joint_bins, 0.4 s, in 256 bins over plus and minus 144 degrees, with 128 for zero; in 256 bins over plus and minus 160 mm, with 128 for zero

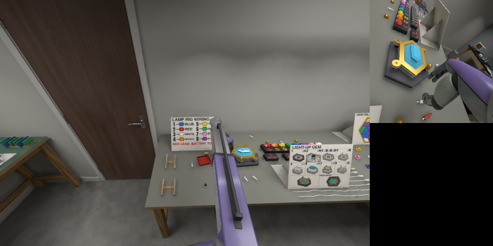R joints 18 90 216 -34 -105 112, 645 -309 1002, 0 0 -100, -70 -71 0, 38, tips 15 21 122, 24 74 123, 6 74 122, -9 31 79, -18 32 70. Torso joints 706. Base. Camera 43 152 1703, 80 -17 -57, -21 -98 0

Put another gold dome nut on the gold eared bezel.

128 128 127 128 128 128 104 128 128 128 128 128 128 128 128 128 128 128 128 128 128 128 128 161 162 129
